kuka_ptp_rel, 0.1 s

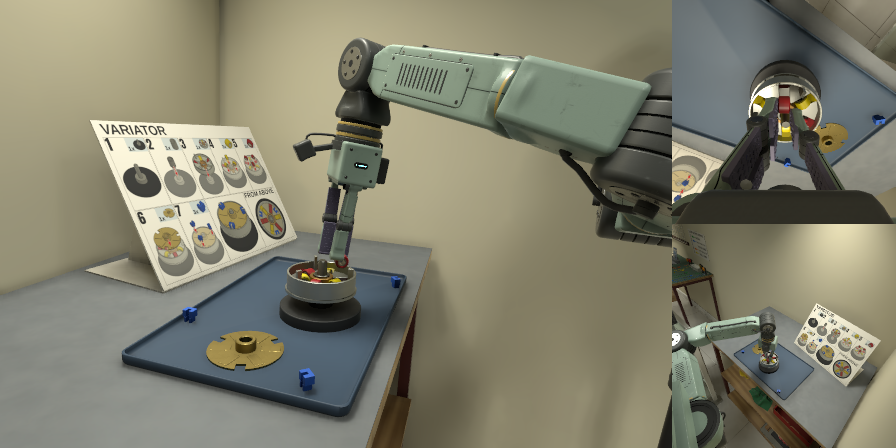R joints -95 102 72 116 -101 -98 111, 585 263 109, 10 10 -99, -72 70 0, 13. Torso joints 620. Base. Camera 263 764 273, 53 -82 -22, -83 -55 5

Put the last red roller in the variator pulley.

PTP_REL {A1 -0.03, A2 -0.18, A3 0.19, A4 0.09, A5 0.22, A6 0.10, A7 0.02}
GRIP(7.9)
